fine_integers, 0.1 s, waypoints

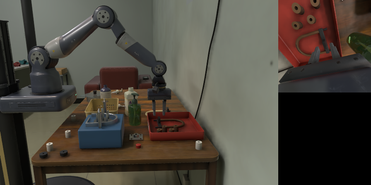R 621 -62 67, 0 0 -100, -100 0 0, 36. Base. Camera 505 -1097 414, 2 97 -23, 100 -2 -2
62113,-6225,6713,-22151,22233,26,3578,0,0,0

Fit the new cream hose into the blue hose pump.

62136,-5225,10713,-22161,22219,39,3578,-26,-15,0
